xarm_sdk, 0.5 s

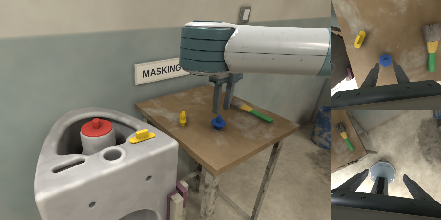R 362 -17 322, 0 0 -100, 0 -100 0, 128. L 386 519 87, 0 0 -100, 53 -85 0, 49. Base. Camera -358 769 476, 88 -4 -47, -3 -100 2
right.set_servo_cartesian([361.7, -16.7, 322.2, 179.9, 0.1, 0.0])
right.set_gripper_position(850)
left.set_servo_cartesian([386.4, 519.0, 87.4, 179.9, -0.1, 31.7])
left.set_gripper_position(324)
base.move(0.0, 0.0, 0.0)

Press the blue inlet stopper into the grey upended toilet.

right.set_servo_cartesian([361.7, -16.8, 322.1, 179.9, 0.1, 0.0])
left.set_servo_cartesian([387.7, 519.5, 55.7, 179.8, -0.1, 32.2])
base.move(0.0, -0.1, 0.0)
